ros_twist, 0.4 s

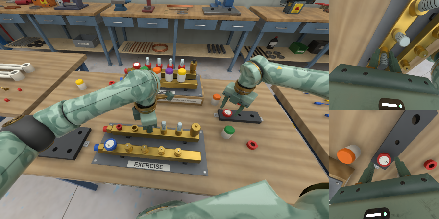R 430 -404 934, 0 1 -100, -87 -50 0, 58. L 409 -22 961, 1 2 -100, -100 -1 -1, 26. Base. Head -14 50. Camera 137 -18 1381, 62 -15 -77, -24 -97 0

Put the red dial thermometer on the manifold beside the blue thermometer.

right_twist: {linear: {x: 0.001, y: 0.001, z: -0.049}, angular: {x: 0.00, y: 0.00, z: 0.00}}
right_gripper: {position: 0.058}
left_twist: {linear: {x: 0.000, y: 0.000, z: 0.000}, angular: {x: 0.00, y: 0.00, z: 0.00}}
left_gripper: {position: 0.017}
cmd_vel: {linear: {x: 0.000, y: 0.000}, angular: {z: 0.000}}
head: {pan: 0.00, tilt: 0.00}
